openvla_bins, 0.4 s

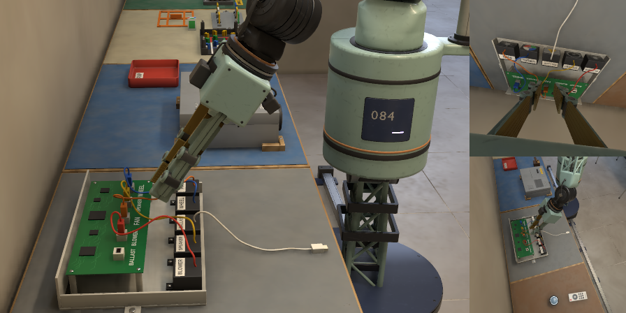R -114 39 1118, -55 76 34, 7 44 -89, 34. Base. Camera 648, 1 -90 -43

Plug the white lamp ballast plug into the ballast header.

165 119 121 133 147 85 49 128 128 128
